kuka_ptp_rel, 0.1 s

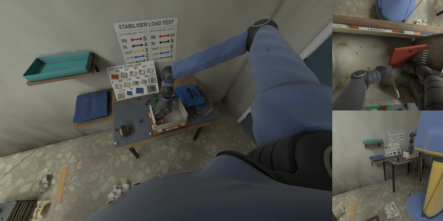R joints 94 40 -118 119 -60 -7 75, 610 -156 861, -2 11 -99, 0 99 11, 29, tips 0 1 170, 15 58 179, -15 46 179. Torso joints 775. Base. Head -17 53. Camera 128 -28 1582, 58 -18 -80, -30 -96 0

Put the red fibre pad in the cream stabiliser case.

PTP_REL {A1 -0.82, A2 -0.14, A3 -0.14, A4 -0.57, A5 0.43, A6 -0.55, A7 -0.51}
GRIP(13.3)
SET_thumb({thumb_x 0.0, thumb_y -4.8, thumb_z 2.5})
